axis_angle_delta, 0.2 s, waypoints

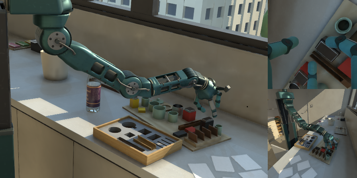R 788 80 971, 44 13 -89, -85 -26 -45, 56, tips 0 -37 153, 31 18 153, -31 18 152. Base. Camera -145 -1353 1663, 34 87 -35, 94 -34 7

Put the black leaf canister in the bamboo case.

position: 0.0 -0.1 -2.4; rotation: 0.27 -0.96 0.09 0.2; gripper: 4.2; thumb: 0.0 0.4 0.0; index: -0.3 -0.2 0.0; middle: 0.2 -0.1 0.1
base: 0.0 0.0 0.0
